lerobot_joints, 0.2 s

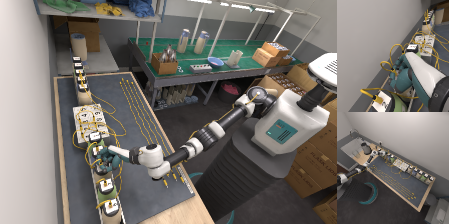R joints 52 9 45 -46 -52 125, 740 -431 205, 83 -10 -55, -10 -99 3, 0, tips 19 37 104, 19 56 107, 7 45 62, -10 43 56, -22 42 51. Torso joints 427. Base. Camera 876 -105 870, -61 -40 -68, -69 70 21
{"j1.pos": 52.4, "j2.pos": 8.7, "j3.pos": 44.7, "j4.pos": -45.7, "j5.pos": -52.0, "j6.pos": 124.9, "grip.pos": 0, "thumb_x.pos": 18.5, "thumb_y.pos": 36.8, "thumb_z.pos": 104.3, "index_x.pos": 19.3, "index_y.pos": 55.5, "index_z.pos": 106.7, "middle_x.pos": 6.6, "middle_y.pos": 45.4, "middle_z.pos": 62.4, "ring_x.pos": -10.4, "ring_y.pos": 42.8, "ring_z.pos": 55.9, "little_x.pos": -21.8, "little_y.pos": 41.5, "little_z.pos": 50.9, "t1.pos": 426.8, "forward.pos": 0.0, "left.pos": 0.0, "turn_left.pos": 0.0}

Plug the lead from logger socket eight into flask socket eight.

{"j1.pos": 52.0, "j2.pos": 8.6, "j3.pos": 44.1, "j4.pos": -45.9, "j5.pos": -51.6, "j6.pos": 125.5, "grip.pos": 0, "thumb_x.pos": 20.6, "thumb_y.pos": 58.0, "thumb_z.pos": 91.7, "index_x.pos": 23.3, "index_y.pos": 34.4, "index_z.pos": 91.7, "middle_x.pos": 6.6, "middle_y.pos": 45.0, "middle_z.pos": 62.8, "ring_x.pos": -10.6, "ring_y.pos": 43.2, "ring_z.pos": 55.6, "little_x.pos": -21.0, "little_y.pos": 40.7, "little_z.pos": 51.7, "t1.pos": 426.7, "forward.pos": 0.0, "left.pos": -0.1, "turn_left.pos": 0.0}
